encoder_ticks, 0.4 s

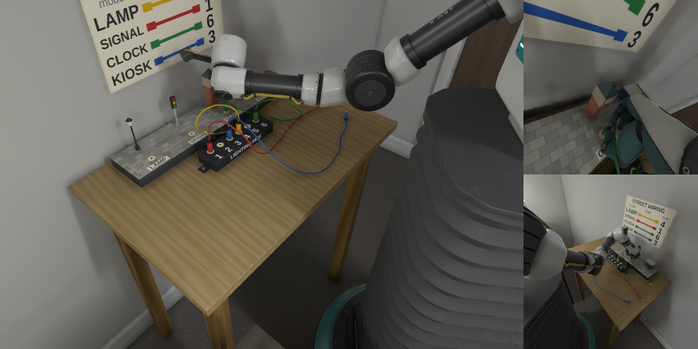R joints 39 3 53 -35 -82 91, 590 -360 60, 13 1 -99, 3 -100 0, 5, tips 18 32 106, 18 62 108, 7 43 74, -10 41 64, -21 39 59. Torso joints 389. Base. Camera 362 514 633, 11 -72 -69, -99 -14 -1
2494,2078,2648,1652,1109,3087,5,18,32,106,18,62,108,7,43,74,-10,41,64,-21,39,59,389,0,0,2048

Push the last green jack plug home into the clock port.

2496,2080,2643,1654,1113,3088,0,18,36,106,19,56,108,7,43,74,-10,40,66,-21,39,60,389,0,0,2048
